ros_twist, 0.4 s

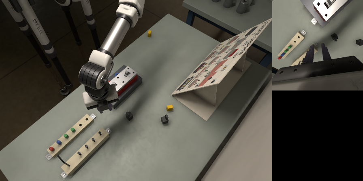R 703 -236 125, 0 1 -100, 50 87 1, 26. Base. Camera 1019 -389 823, -35 36 -87, 74 67 -2

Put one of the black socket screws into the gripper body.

twist: {linear: {x: 0.057, y: -0.128, z: -0.024}, angular: {x: 0.01, y: -0.01, z: 0.92}}
gripper: {position: 0.026}
cmd_vel: {linear: {x: 0.000, y: 0.000}, angular: {z: 0.000}}
